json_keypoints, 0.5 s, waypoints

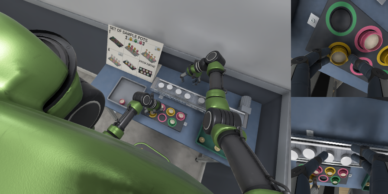R 636 58 151, 0 0 -100, 35 -94 0, 50, tips 0 -34 145, 12 33 147, -12 33 147. L 368 158 38, 0 0 -100, 57 -82 0, 39, tips 0 28 145, 12 -27 147, -12 -28 146. Base. Camera 85 34 928, 36 23 -91, 55 -84 0
{"right": {"points": [636.4, 58.4, 271.4, 624.2, 90.8, 151.3, 648.2, 25.5, 151.4], "thumb": [0.0, -34.0, 145.5], "index": [11.5, 32.7, 146.7], "middle": [-11.5, 32.7, 146.7]}, "left": {"points": [367.3, 158.0, 157.6, 384.3, 134.1, 37.5, 350.7, 182.6, 37.6], "thumb": [0.0, 28.1, 144.9], "index": [11.5, -27.5, 146.6], "middle": [-11.5, -28.3, 146.3]}, "base": [0.0, 0.0, 0.000]}

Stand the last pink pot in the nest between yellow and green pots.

{"right": {"points": [636.1, 58.4, 271.5, 623.8, 91.0, 151.5, 648.0, 25.2, 151.6], "thumb": [0.0, -34.7, 145.5], "index": [11.5, 33.1, 146.7], "middle": [-11.5, 33.1, 146.7]}, "left": {"points": [351.6, 232.0, 191.9, 373.2, 201.9, 71.9, 330.5, 262.6, 72.0], "thumb": [0.0, 36.0, 144.9], "index": [11.5, -35.4, 146.6], "middle": [-11.5, -35.3, 146.3]}, "base": [0.0, 0.2, 0.000]}
